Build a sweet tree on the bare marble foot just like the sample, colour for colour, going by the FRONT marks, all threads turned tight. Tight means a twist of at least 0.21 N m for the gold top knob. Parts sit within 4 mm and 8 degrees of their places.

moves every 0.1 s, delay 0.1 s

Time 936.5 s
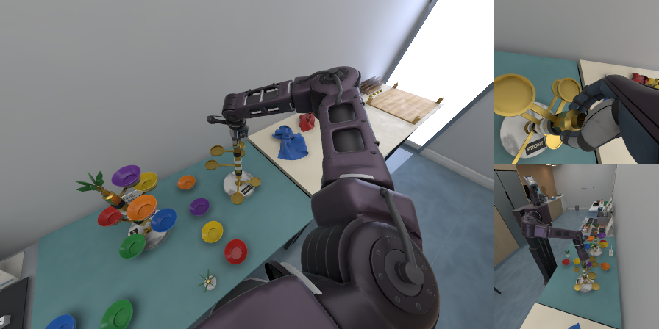C549 R489613376496598478514522596026t512520604i520558605m506559604r491535547l482535543e545541334 E464549

Rt503511497i500496499m499493498r500501500
R500499498
hold
Rt501505499i499498499m500496499
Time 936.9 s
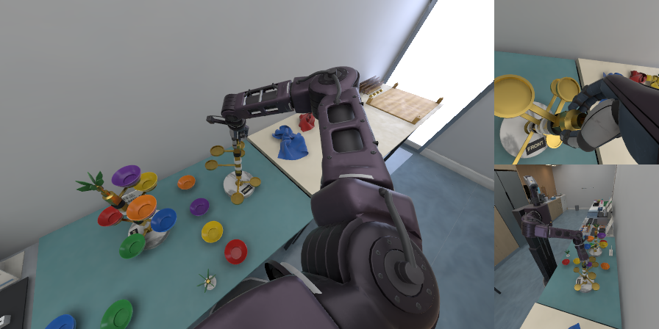C549 R489613376496598478515522596026t513520604i520557605m505559604r491536547l482535543e545541334 E464549

Rt499500500i499500500m501500500r500499500
Rt499498500i500502500m500502500
Rt500496500i500504500m500504500
Rt500494500i500506500m500506500r500500501l500500501
Ri500506500m500506500r500498503l501497503
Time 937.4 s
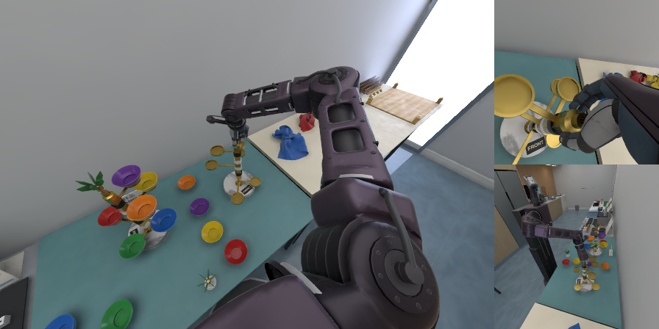C549 R489613376496597478515522596033t512517604i520561605m505562604r491535547l482535543e545541334 E464549

Rm500502500r500499505l500499503
Rl500498503
Rt501500500m500499501r500500502l500500504
Rr500500502
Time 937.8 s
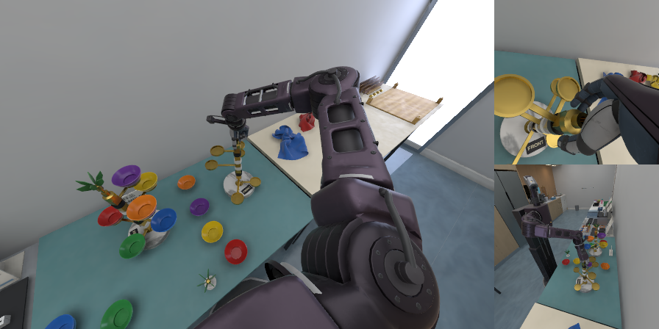C549 R489613376496597478515522596041t512513604i520566605m505566604r492534552l482533547e545541334 E464549

R499499499500494500500
R499499499500483500500r500500502l500500501
R499499498500467500500r500500502
R499500498500452500500l501500501e518503496
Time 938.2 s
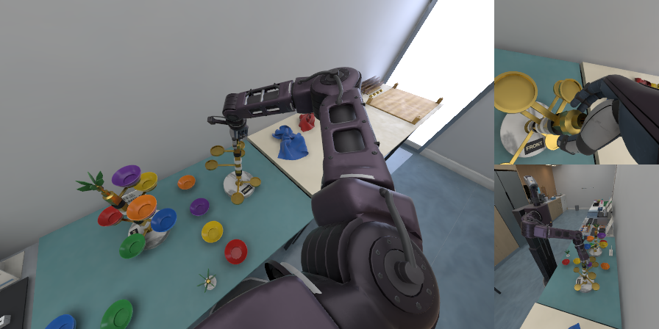C549 R489613376501597477496523597040t513513604i520566605m505566605r492534554l482533549e547542334 E464549

R498500497500442500500
R498499498500437501500
R498499497500436501500
R499499497500436501500
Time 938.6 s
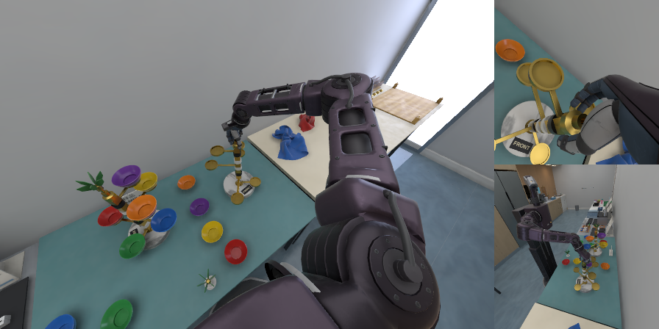C549 R489613375515597482437523574040t513513604i520566605m505566605r492534555l482533550e551544333 E464549

R499499497501436500500
R500499497501436500500e486514505
R500500497500442501500
R499499497500452501500
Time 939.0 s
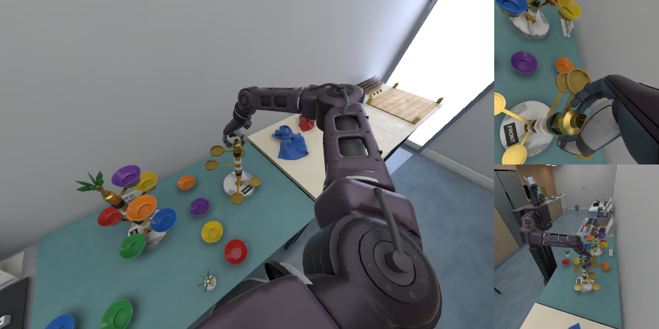C549 R489613375523597499403523506040t513513604i520566605m505566605r492534555l482533550e550549334 E464549

R499500497500468501500
R500499497500484500500
hold
hold
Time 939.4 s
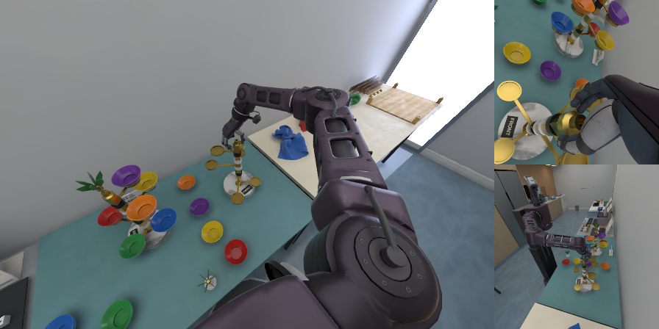C549 R489613375521598506407522469040t513513604i520566605m505566605r492534555l482533550e545552335 E464549

hold
Rt500505500i500496501m500495500
hold
Ri500495500m500495500
Rt500499500i500494500m500495500
